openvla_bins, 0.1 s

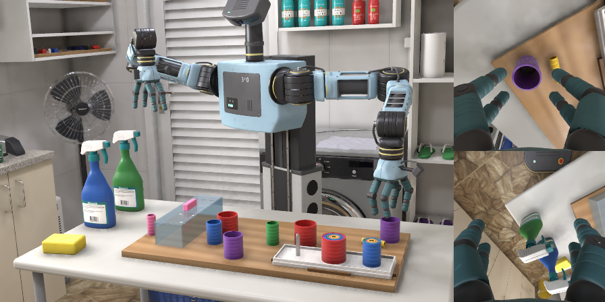R -259 -152 1935, 4 98 21, 61 14 -78, 112, tips 19 -66 131, 19 66 131, -19 66 131, -19 -66 131. L 423 148 1498, 4 98 21, -78 16 -60, 57, tips 18 36 131, 19 -37 131, -19 -37 131, -19 37 131. Base. Camera 1414, -4 -98 -21

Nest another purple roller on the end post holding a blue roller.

128 128 128 128 128 128 255 128 128 128 128 128 128 128 128 128 128 128 128 128 128 128 128 128 128 132 128 128 128 128 128 128 128 128 128 128 128 128 128 128 128
